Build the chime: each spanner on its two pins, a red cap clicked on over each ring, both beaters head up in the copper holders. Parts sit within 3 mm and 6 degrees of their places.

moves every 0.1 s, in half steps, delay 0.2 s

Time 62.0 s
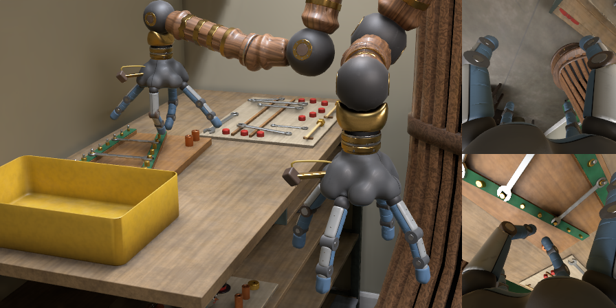C519 R453639733500600500534500594022t500479679i645500658m500521679r355500658e541583678 L541637527500600500421500561196t500610679i610500679m500390679r390500679e569568627

R565494588
R565496588500502498500
R568498586
R568498586
R566496586e501502526
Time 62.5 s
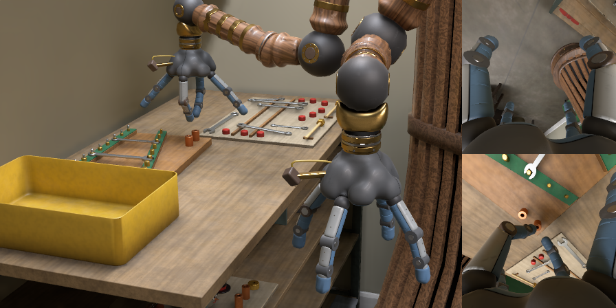C519 R471638758500600500536500593022t500479679i645500658m500521679r355500658e548586690 L541637527500600500421500561196t500610679i610500679m500390679r390500679e568568627

R564498583e470494504
R562498581e442488489
R560498579502502500500e428484490
R558500579e422480500
R560502579e417474514
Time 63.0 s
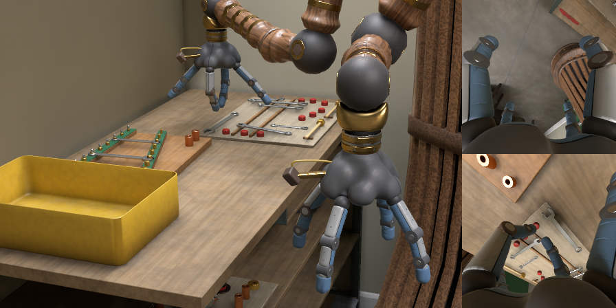C519 R488638782500600499536501593022t500479679i645500658m500521679r355500658e544585695 L541637527500600500421500561196t500610679i610500679m500390679r390500679e568568627

R560500579e415470526
R560502579502502498500e416466536
R560502581e419460550
R560502581e423456560
R560504581e436456573
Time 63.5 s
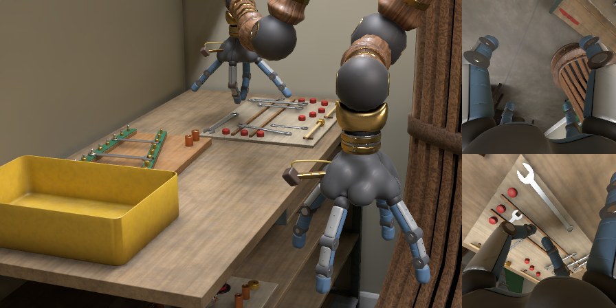C519 R504639804500600499537501593022t500479679i645500658m500521679r355500658e521578701 L541637527500600500421500561196t500610679i610500679m500390679r390500679e568568627

R562504585e468468580
R564504587e495480586
R565506588502502500500e509482589
R564506585e513480589
R562506583e518476585
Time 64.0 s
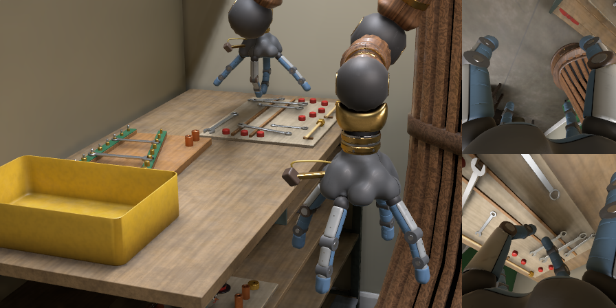C519 R522640828500600499537501593022t500479679i645500658m500521679r355500658e509568723 L541637528500600501421500561196t500610679i610500679m500390679r390500679e568568627

R554506577e526480577
R545510564e531488562
R534514546e526490545
R519516527
R507514512
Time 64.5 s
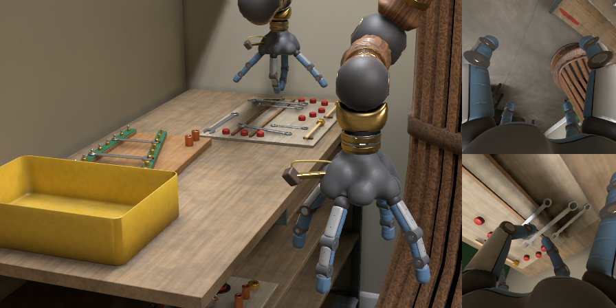C519 R537643849500600499538501593022t500479679i645500658m500521679r355500658e515563747 L541637528500600500421500561196t500610679i610500679m500390679r390500679e568568627

hold
R500500498
hold
hold
hold
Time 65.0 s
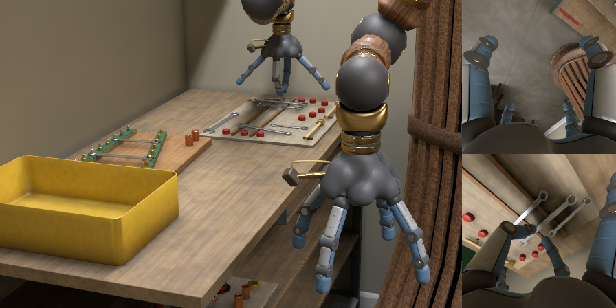C519 R538646852500600500538500593022t500479679i645500658m500521679r355500658e518562751 L541637527500600500421500561196t500610679i610500679m500390679r390500679e568568627

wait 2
R498514498502502500500
R496530496
R498530496
R500522498
R500514498
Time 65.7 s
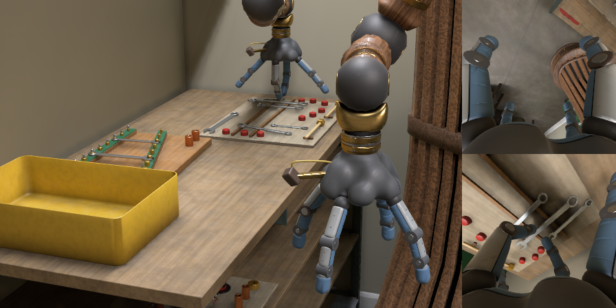C519 R537650852500600500539500592022t500479679i645500658m500521679r354500658e518562750 L541637527500600500421500561196t500610679i610500679m500390679r390500679e568568627

R500506496
R500502494500500500500
R500500492
R500498492
R498496492
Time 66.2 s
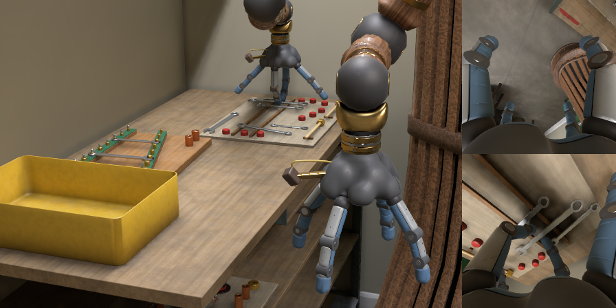C519 R537654851500600500539500592022t500479679i645500658m500521679r354500658e519563750 L541637527500600500421500561196t500610679i610500679m500390679r390500679e568568627

R498498492
R500498492
hold
R502498500
R506494506
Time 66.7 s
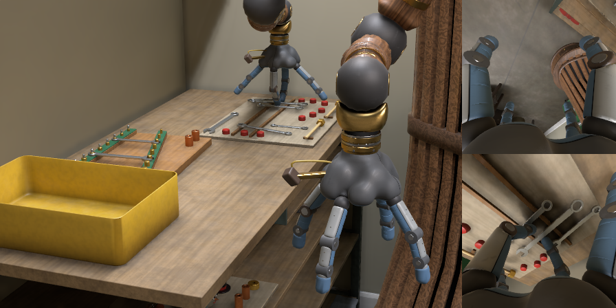C519 R536653849500600501539499592023t500479679i645500658m500521679r354500658e519564748 L541637527500600500421500561196t500610679i610500679m500390679r390500679e568568627

R507492510
R506494508
hold
hold
hold
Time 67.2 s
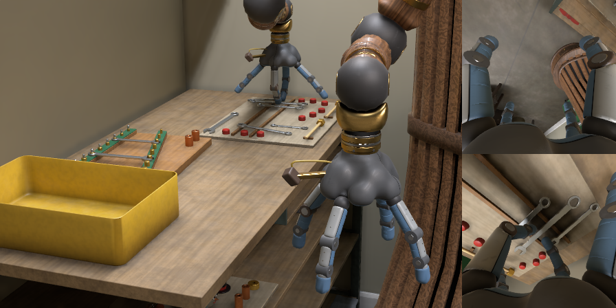C519 R537653851500600500539500592023t500479679i645500658m500521679r354500658e519563749 L541637528500600500421500561196t500610679i610500679m500390679r390500679e568568627

hold
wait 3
R504502496500496500500t500502499m500498499
R504506496500494500500t500505498i497500502m500493497r503500503
R504510496t500502499i500500499m500498499r499500500
R504508498t500504498i498500502m500495497r502500502
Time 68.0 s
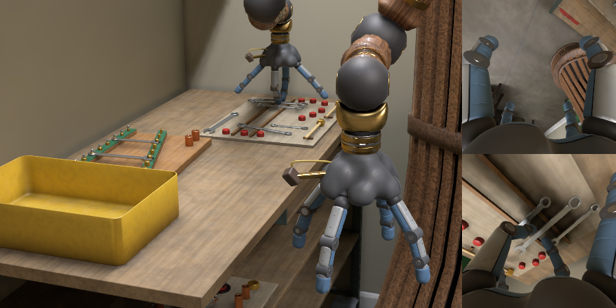C519 R537653850500600500537500593021t500480679i645500658m500520678r355500658e519563749 L541637527500600500421500561196t500610679i610500679m500390679r390500679e568568627

R504504498t500506497i495500504m500492496r506500505
Rt500506497i492500506m500491496r510500508
Ri492500506m500493497r508500506
Rt500502499i492500506m500497499r505500504
R502500500t500501500i492500505m500499500
